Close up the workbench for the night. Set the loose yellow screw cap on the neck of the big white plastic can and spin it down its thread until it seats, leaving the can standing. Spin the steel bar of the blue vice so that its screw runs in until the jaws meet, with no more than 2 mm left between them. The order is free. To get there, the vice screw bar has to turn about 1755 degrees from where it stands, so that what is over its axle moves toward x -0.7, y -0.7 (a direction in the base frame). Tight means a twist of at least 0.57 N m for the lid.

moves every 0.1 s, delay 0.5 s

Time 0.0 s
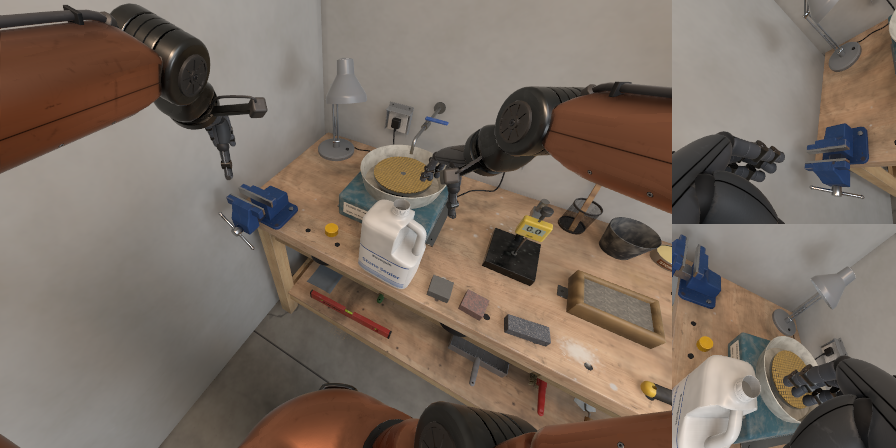C547 R545584345500600500477500597081t513490603i518589604m503590605r489590602e564522248 L453571355500600500523500403081t513510603i518411604m503411605r489410602e438523256

hold
Lm500501500
Li498500500m500516499r500509501
Li496500500m500537488r500536496
Li496500500m501547468r502554473
Li497500500m502536463r502544457
Lm501516473r502521462
Lm501504488
Lm500501494
Lm500500496r500499496
L497507500502500498500m500500497r500499496
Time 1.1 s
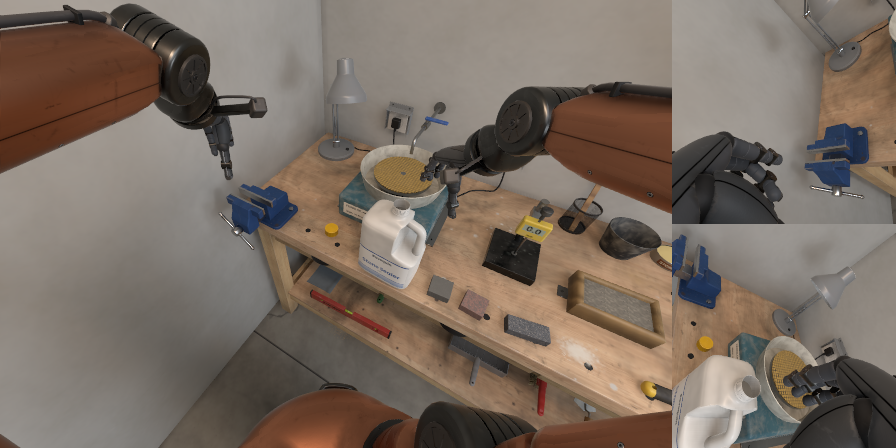C547 R545584345500600500477500597081t513490603i518589604m503590605r489590602e564522248 L453571355500600500523500403065t513510603i514411604m504455585r490457588e438523256

L493519502504499495500
L488532503506498492500
L485543504508497490500
L482551505510496489500
L481556506512496488500
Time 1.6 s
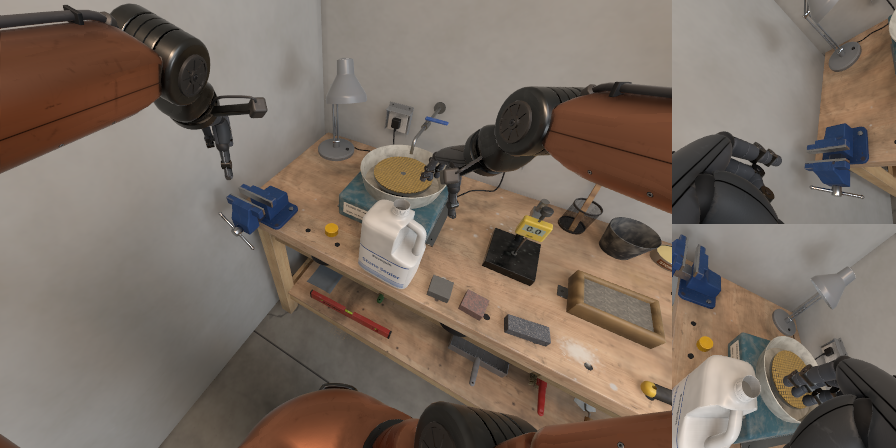C547 R545584345500600500477500597081t513490603i518589604m503590605r489590602e564522247 L453571355500600500523500403061t513511603i513411604m505463563r491467557e438523256

L482554506511497487500
L486548504509498488500
L487544504509498489500e523505529
L485546505510497489500
L479553506512496488500
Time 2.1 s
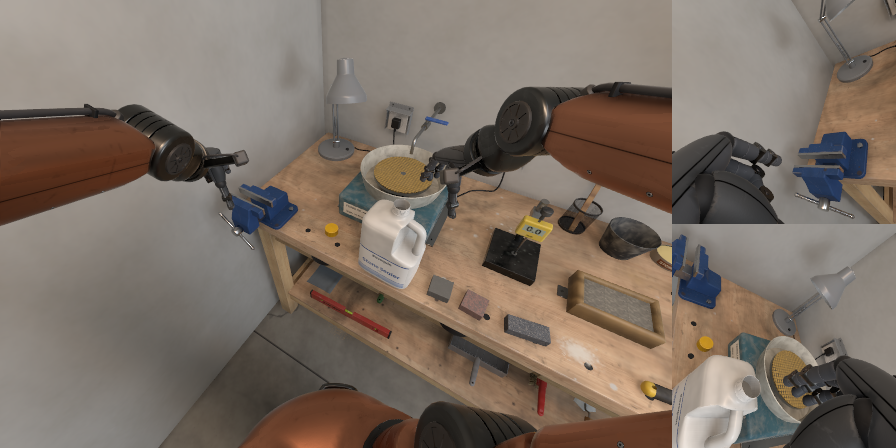C547 R545584345500600500477500597081t513490603i518589604m503590605r489590602e564522248 L446592358516598515529510405061t513511603i513411604m505463562r491466555e434524255

L478558507512496487500
L479559507512496487500
L482560507512496487500e484556554
L485560508512497488500e482564548
L490560510510498489500e482567540
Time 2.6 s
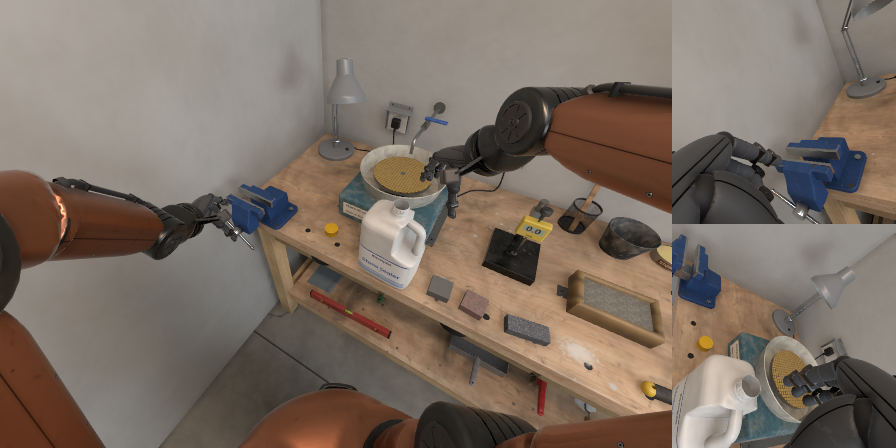C547 R545584345500600500477500597081t513490603i518589604m503590605r489590602e564522248 L438619361535588532537519409061t513511603i513411604m505463562r491466555e440528269

L494560513508498491500e485568531
L500554514505498495500
L506547515502499498500
L508536513
L507528510
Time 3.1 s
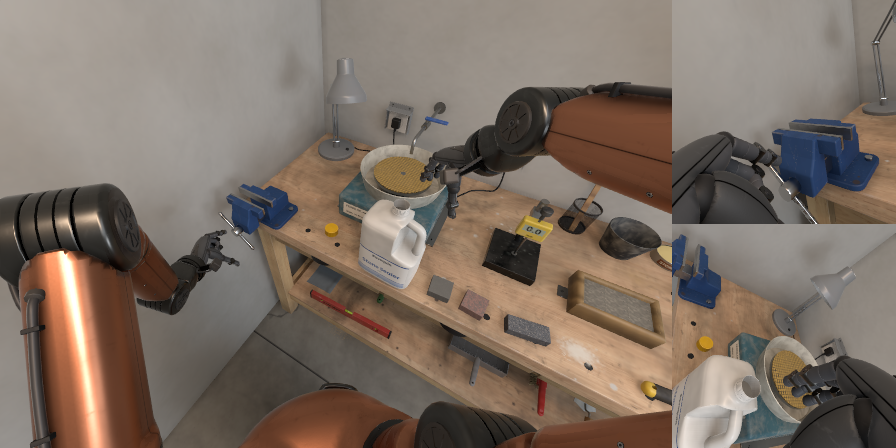C547 R545584345500600500477500597081t513490603i518589604m503590605r489590602e564522248 L429651365551569552548527417061t513511603i513411604m505463562r491466555e433554297

L504517506
hold
hold
hold
hold
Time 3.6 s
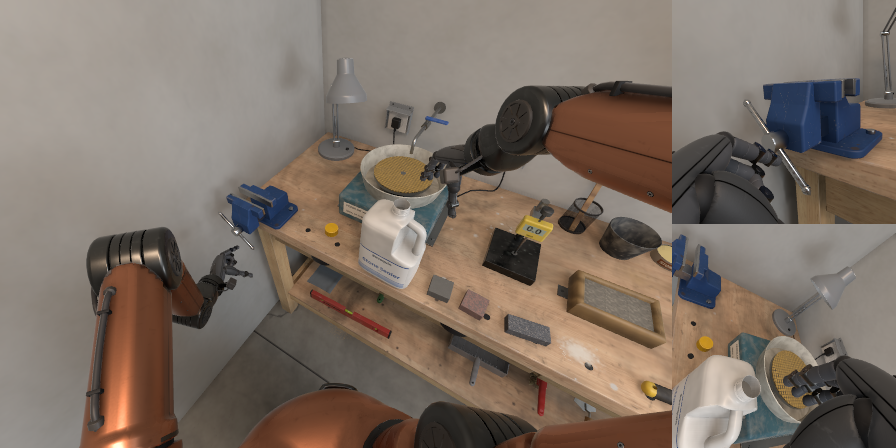C547 R545584345500600500477500597081t513490603i518589604m503590605r489590602e564522247 L431677373555561557551529419061t513511603i513411604m505463562r491466555e429584308

L505501506
L510503512
L513504518e512509505
L513503521
L512503520
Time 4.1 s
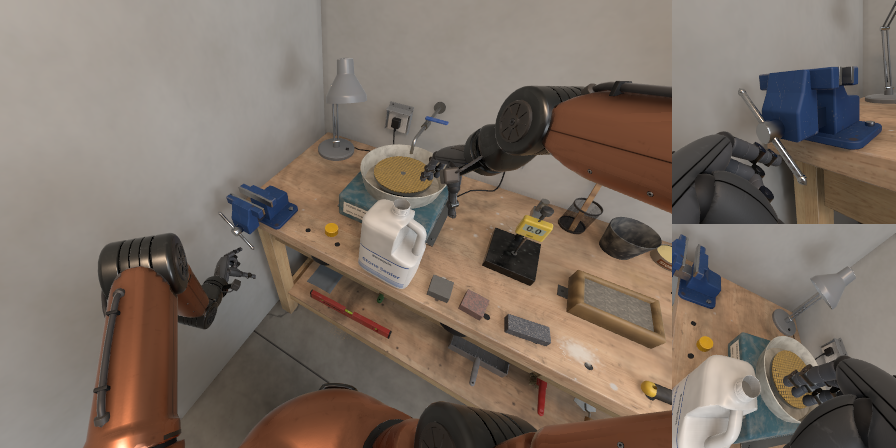C547 R545584345500600500477500597081t513490603i518589604m503590605r489590602e564522248 L431679374555562557552529419061t513511603i513411604m505463562r491466555e430588309

L509505517
L504509512
L499512508
L491517508
L484520510
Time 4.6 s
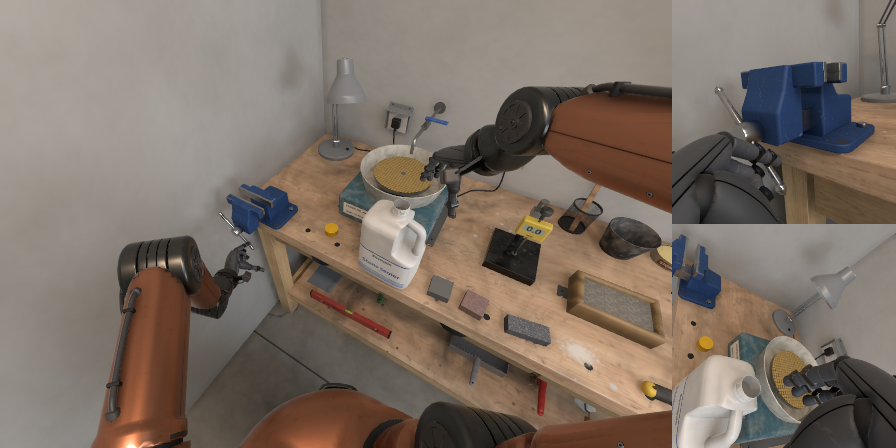C547 R545584345500600500477500597081t513490603i518589604m503590605r489590602e564522247 L437681382555562557551529419061t513511603i513411604m505463562r491466555e434591311

L474519515
L465514520
L458500524i498496498
L457484524i497493497
R499499499 L464465520i497490496
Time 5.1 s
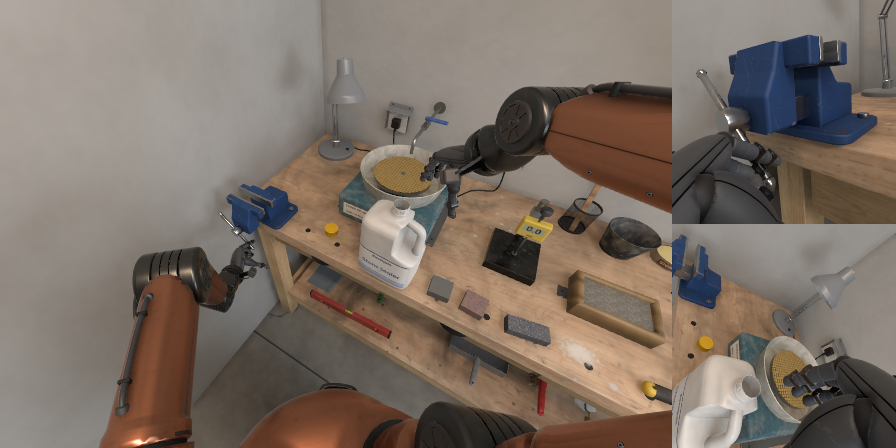C547 R545584345500600500477500597081t513490603i518589604m503590605r489590602e564522248 L436688388555562557551529419061t513511603i514411604m505463562r491466555e435599311

L475451514i496486495e495469502
L494445506i498485495
R501500500 L512447497i501487495
L528457487i503490496
L539468481
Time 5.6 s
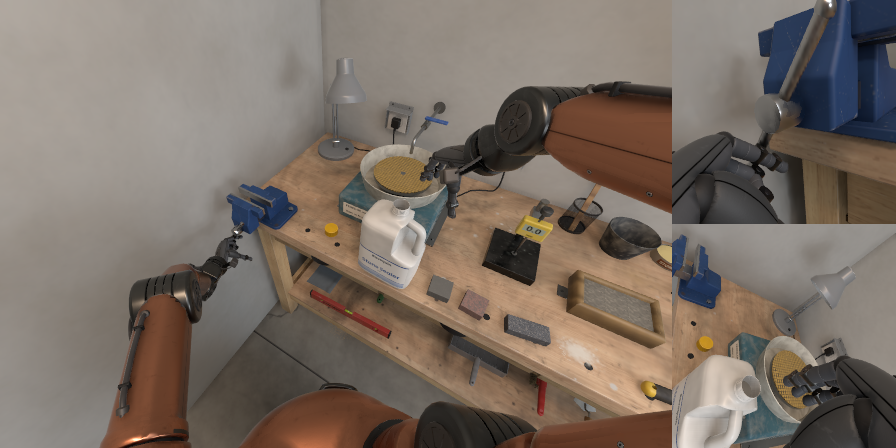C547 R545584345500600500477500597081t513490603i518589604m503590605r489590602e564522247 L420689399555562556551528419056t513511603i514420606m505463562r491466555e427612308

L545487477i505497499
L546506477i506500500e523488504
R501500500 L539526481i506503502e522511508
L529540487i506506503
L513549496i505508504
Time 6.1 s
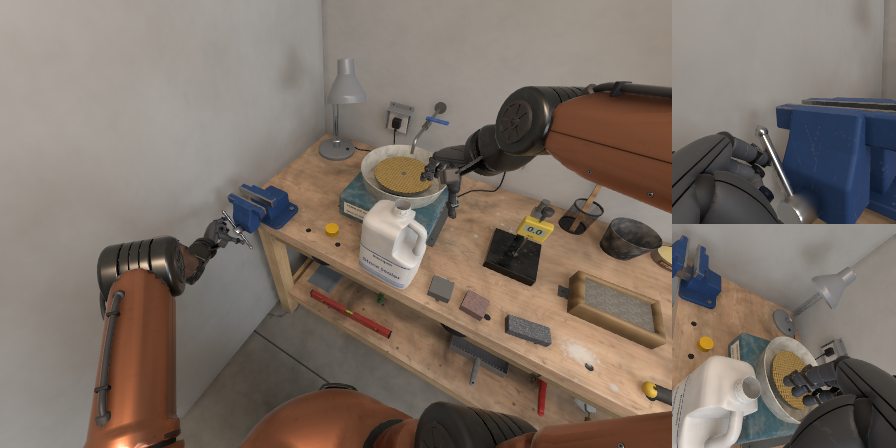C547 R546584345500600499477501597081t513490603i518589604m503590605r489590602e565522247 L422667397554562557553527420063t513510603i508406601m505463562r491466555e429590309

L498552505i501511505
L480545513i500510504
L467532519i497507502
R499499500 L459513523
L456495524i495498499
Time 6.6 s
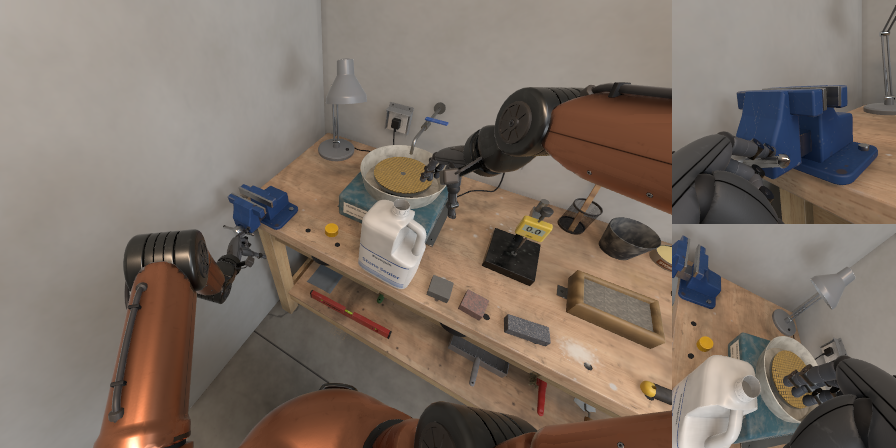C547 R545584345500600500477500597081t513490603i518589604m503590605r489590602e564522248 L438677388554561558552530420065t513511603i516402600m505463562r491466555e438587312

R500500500 L460475521i495492497
R499500500 L468458516i495486496e490479500
R500499499 L485446509i496483495e499456504
Re500500498 L503443501i497480493e506444505
R502500499 L522450492i500482493
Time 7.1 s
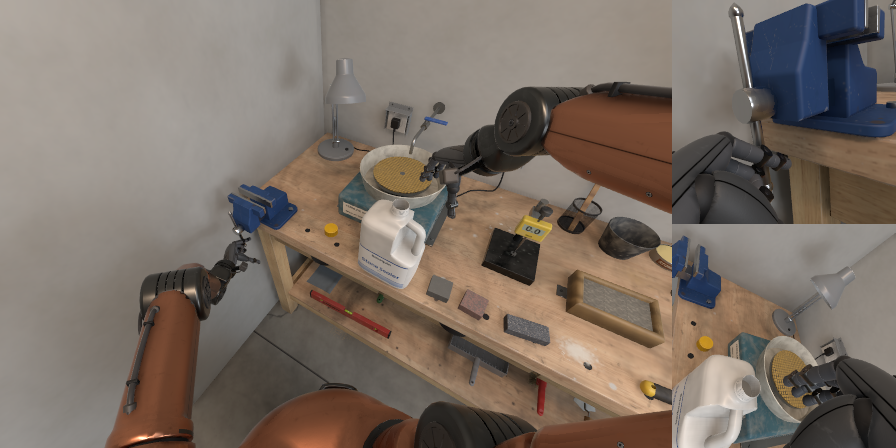C547 R545584345500600500477500597081t513490603i518589604m503590605r489590602e564522248 L428692396555562556551529419056t513511603i519421607m505463562r491466555e431611310

L535461485i501486494
L543478480i503490496
L548496478
R501500500 L542518479i505499501e522500505
L534534484i506504503e518519507
